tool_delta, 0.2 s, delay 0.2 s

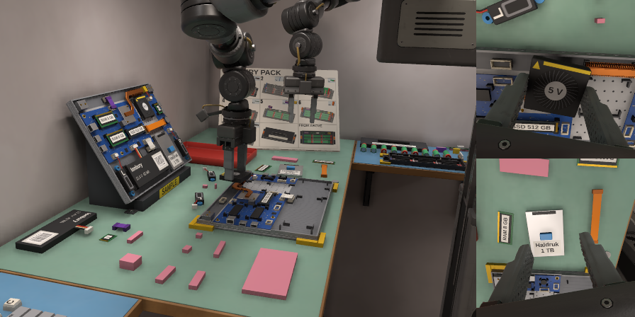R 192 249 1347, 0 100 0, 100 0 1, 51. L 2 334 1083, 0 100 0, 44 0 90, 57. Base. Camera 1222, 1 27 96, 100 -3 0

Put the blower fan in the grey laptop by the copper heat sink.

R500500500 L477570512500501481490 B500500500
